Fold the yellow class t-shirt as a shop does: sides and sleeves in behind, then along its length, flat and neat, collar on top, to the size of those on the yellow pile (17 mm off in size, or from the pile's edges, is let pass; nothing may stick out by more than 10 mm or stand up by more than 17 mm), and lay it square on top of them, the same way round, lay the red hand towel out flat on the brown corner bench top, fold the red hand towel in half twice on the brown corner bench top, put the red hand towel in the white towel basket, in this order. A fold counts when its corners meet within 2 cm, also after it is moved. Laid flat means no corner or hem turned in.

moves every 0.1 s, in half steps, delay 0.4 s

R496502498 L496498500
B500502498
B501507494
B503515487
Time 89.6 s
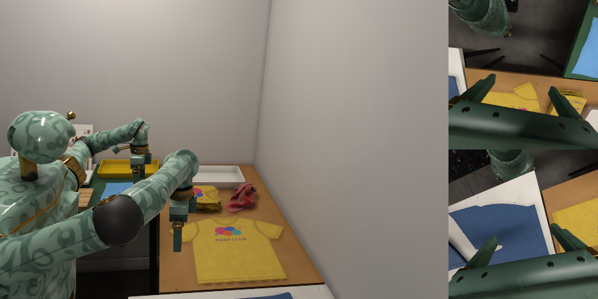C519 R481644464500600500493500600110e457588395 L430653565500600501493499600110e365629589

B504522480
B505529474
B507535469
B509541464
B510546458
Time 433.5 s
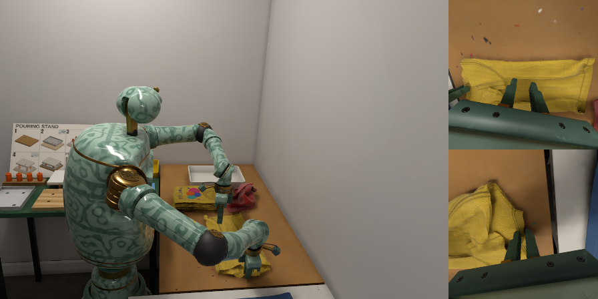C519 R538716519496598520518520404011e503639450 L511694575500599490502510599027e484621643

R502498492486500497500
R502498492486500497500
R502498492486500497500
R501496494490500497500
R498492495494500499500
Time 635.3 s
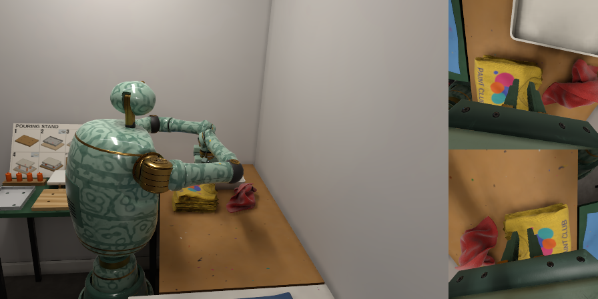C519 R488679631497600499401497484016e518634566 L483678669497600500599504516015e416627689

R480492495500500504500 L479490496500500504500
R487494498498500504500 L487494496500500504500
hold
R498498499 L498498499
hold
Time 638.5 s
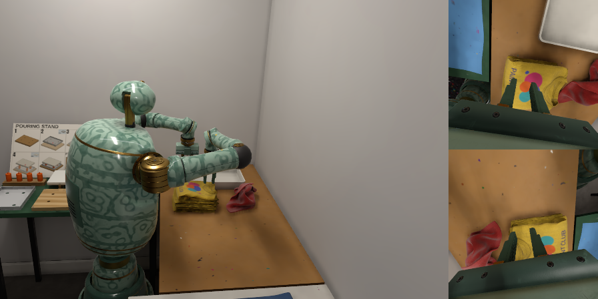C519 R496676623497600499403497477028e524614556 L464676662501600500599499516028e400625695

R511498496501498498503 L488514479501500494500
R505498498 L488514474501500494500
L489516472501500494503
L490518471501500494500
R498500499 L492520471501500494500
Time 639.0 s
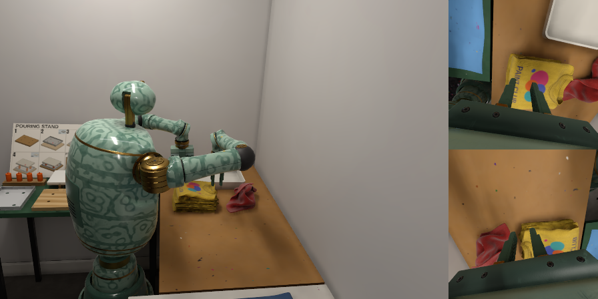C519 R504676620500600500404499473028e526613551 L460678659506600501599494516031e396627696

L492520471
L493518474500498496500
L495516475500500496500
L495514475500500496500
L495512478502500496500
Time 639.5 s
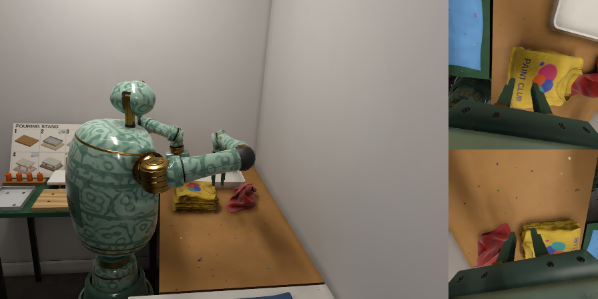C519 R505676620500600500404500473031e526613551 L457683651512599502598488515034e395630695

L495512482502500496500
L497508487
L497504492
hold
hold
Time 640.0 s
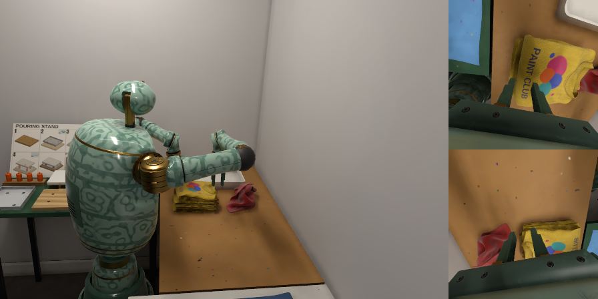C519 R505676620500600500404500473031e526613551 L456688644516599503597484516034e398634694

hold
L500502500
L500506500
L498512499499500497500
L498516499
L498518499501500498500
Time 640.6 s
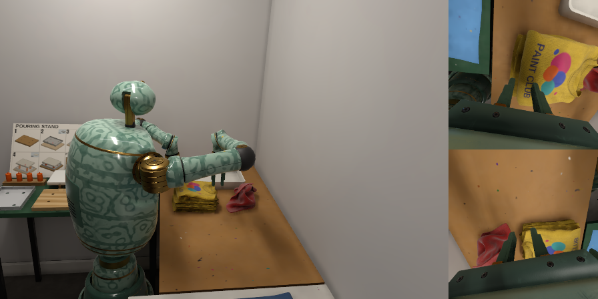C519 R505676620500600500404500473031e526613551 L456689643517599503597483516034e398635694

L498522499501500498500
L498522499
L498522499501500498500
L498520499
L498518499499500497500
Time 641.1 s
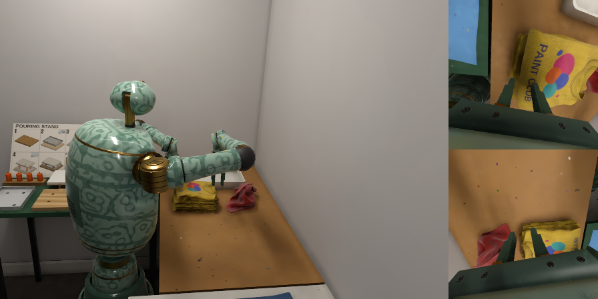C519 R505676620500600500404500473031e526613551 L455693643518598503597482516034e397639694

L498512499
L500508500501498498500
L500504500
hold
hold
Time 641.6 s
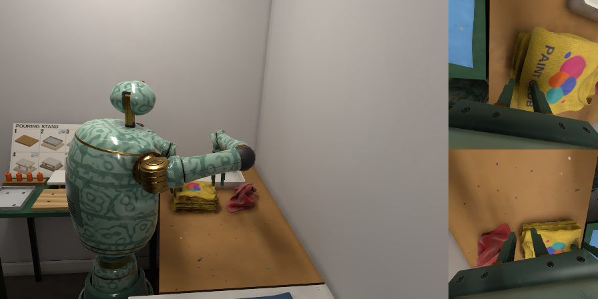C519 R505676620500600500404500473031e526613551 L455699643520598503597480515034e395642693

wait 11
L500500500501500498500
L502500501500500496492
L506500501501500494500
L506500501502500492494
L506500501501500494500
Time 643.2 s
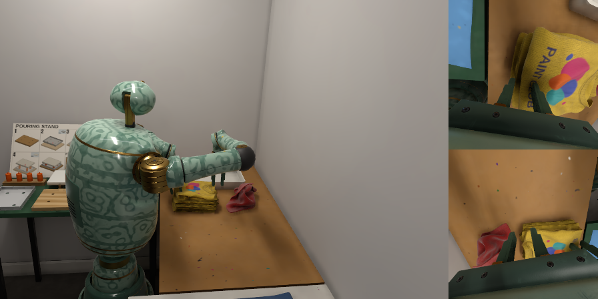C519 R505676620500600500404500473031e526613551 L455700643520598503597479516034e395643693

L504500500500500496494
L504498500
L504498500501500498497
L505498498
L504498500500500500497
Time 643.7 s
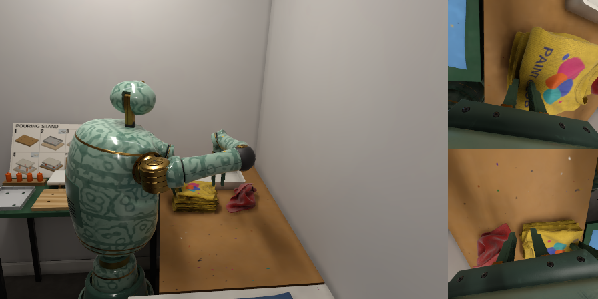C519 R505676620500600500404500473031e526613551 L457700643525597504595474516021e394644693

L504498500
L504500500500500500497
L504500500
L504498502
hold
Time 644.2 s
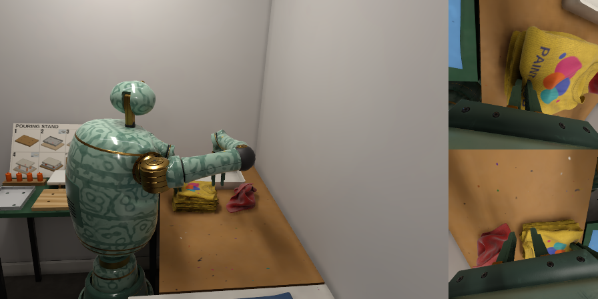C519 R505676620500600500404500473031e526613551 L458699643527596504595473516009e394644693

hold
L500502500500500500508
hold
L500498500
L500494500
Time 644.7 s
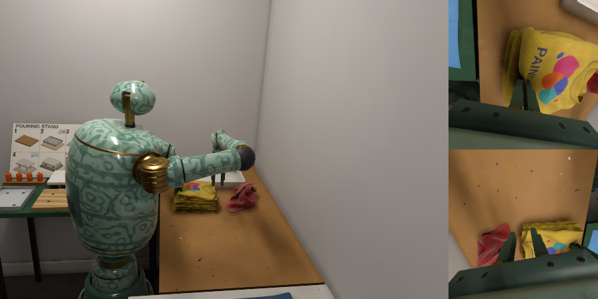C519 R505676620500600500404500473031e526613551 L459699644527596504595473516005e395644693

L498492499
L496490498
L496488498499500502500
L495490497
L494492499501500503500
L492494498
L492496498499502502500
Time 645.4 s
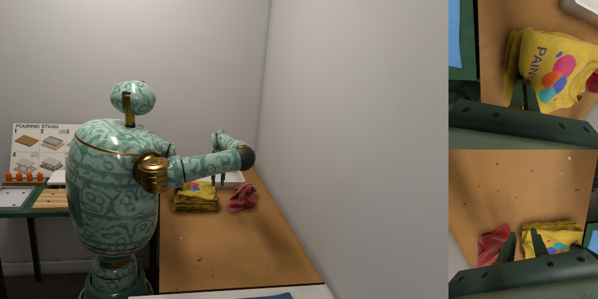C519 R505676620500600500404500473031e526613551 L459698643527596504595473516005e395643693

L492498498498502504500
L490498497
L490496497501500503500
L490496497
L490498497499500502500
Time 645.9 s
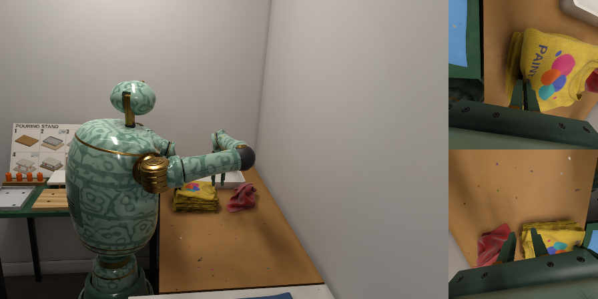C519 R505676620500600500404500473031e526613551 L457696643525597504596475515005e395641694

hold
L496500498
hold
L498498499
L498498499
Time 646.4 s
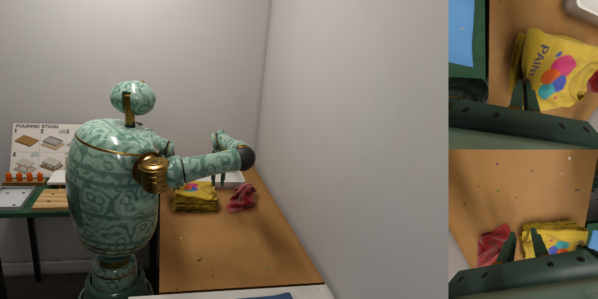C519 R505676620500600500404500473031e526613551 L455695643523597504596477515005e394640694

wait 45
L498500499501500503500
L496500498
L495500497500500504500
L492500498500500504500
L492500498499500506500
L490500497499500506500
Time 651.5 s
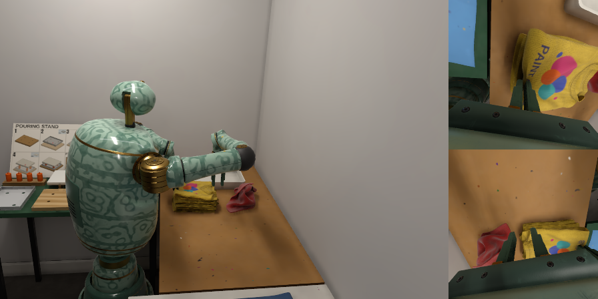C519 R505676620500600500404500473031e526613551 L454695643522598503596478515005e394640694

L492500498499500506500
L492500498499500506500
L494500499
L494500499498500504500
hold
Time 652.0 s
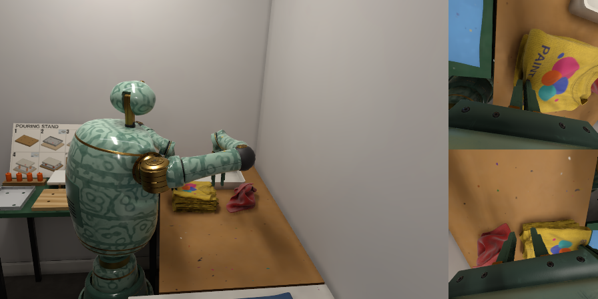C519 R505676620500600500404500473031e526613551 L452696642517598503597483516005e395640694

hold
hold
L501500498
L501504498501500503500
L503506499500500504500
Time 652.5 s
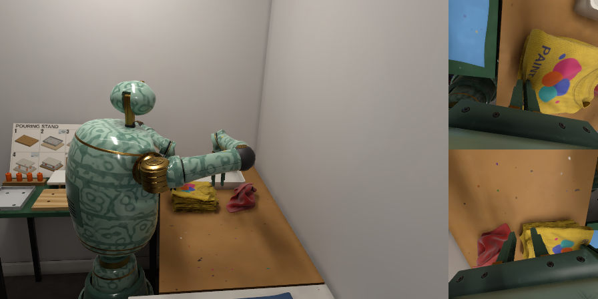C519 R505676620500600500404500473031e526613551 L451696642513599502598486516005e396639694

L503508499499500506500
L500506500498500508500
L500504500498500508510
L498502499497500510504
L496500498498500513500
L493498496498502513508e515500496
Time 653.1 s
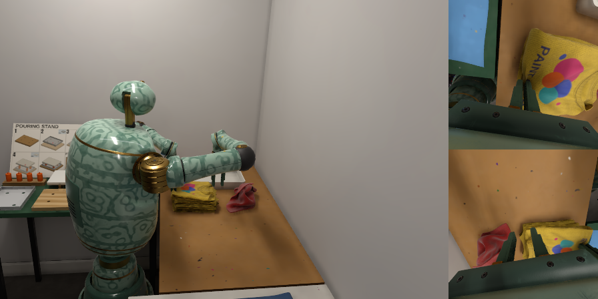C519 R505676620500600500404500473031e526613551 L452697642510599502598489516005e398639694

L490498497497502514518
L487498498497500514500
L489498499500500513508
L490498497498500513500
L493496496499500511500
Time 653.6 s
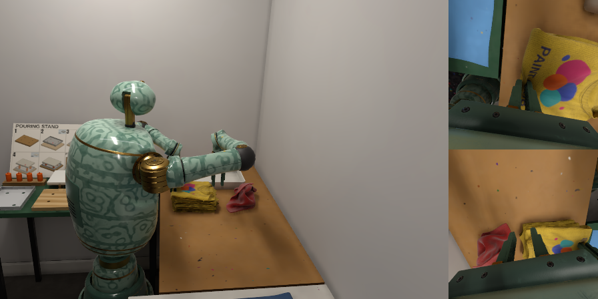C519 R505676620500600500404500473031e526613551 L451698642500600500599500516014e401639693

L494492499
L496488498
L498482499
L500478500
L502476501
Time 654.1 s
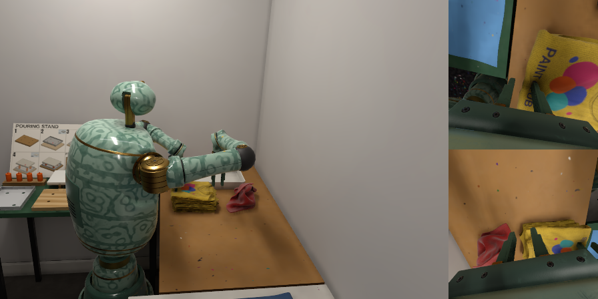C519 R505676620500600500404500473031e526613551 L448697642488599498598512516035e404637693

L502474501
L500476500
L500478500
L500486500
hold
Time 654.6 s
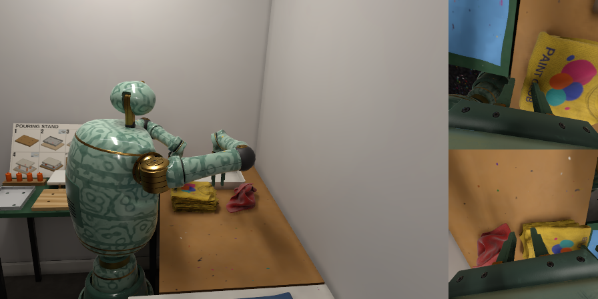C519 R505676620500600500404500473031e526613551 L448693642488599498598512516035e405633693

hold
hold
L504492502
L509486509499500497500
L518482518
L523482525502500496497
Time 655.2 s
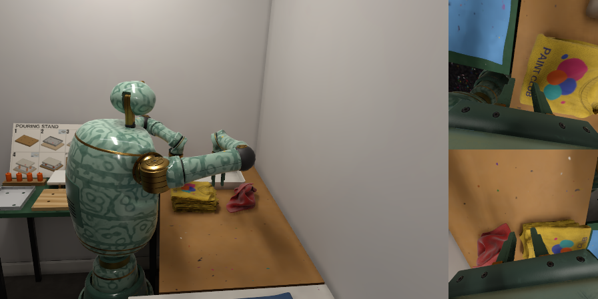C519 R505676620500600500404500473031e526613551 L448688642488599498598512516035e405630693

R499500502 L530482530503500495500
R496502503 L534484535501500494500
R496504504500502500500 L537486538501500494500
R494506508 L539486539501500494500
R490508511499502502500 L539488537
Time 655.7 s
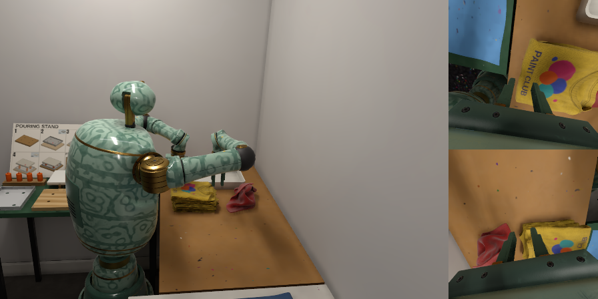C519 R505676620500600500404500473031e526613551 L452685645490599498598511516032e405628694

R489510513499504502500 L539490535500500496500
R488512514 L539492530
R488512516500504500500 L537496525502500496500
R485514517499504502500 L537500520
R487514518501504503500e490506520 L536504518
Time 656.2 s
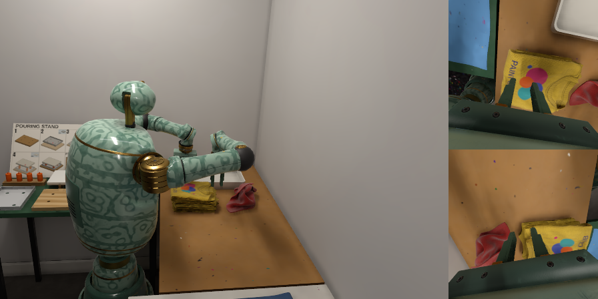C519 R504678622499600500403499474031e526614553 L462681656494600499599506516032e405627694

R487514518502504501500 L539506517
R487514518500506500500 L540508518
R487516518 L540512518
R488514516499504502500 L541514516
R487512513 L540514513498500499500
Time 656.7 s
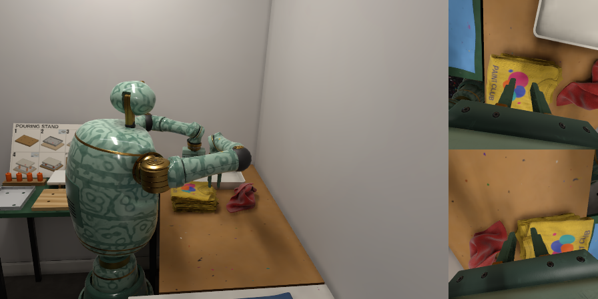C519 R500681626498600499403498478031e523616558 L472681663496600499599504516032e409628692

R489510513502504501500 L536512513
R490508511 L530512512
R491506509500502500500 L527510509
R495504506 L520508505
R496504503500502500500 L512504504
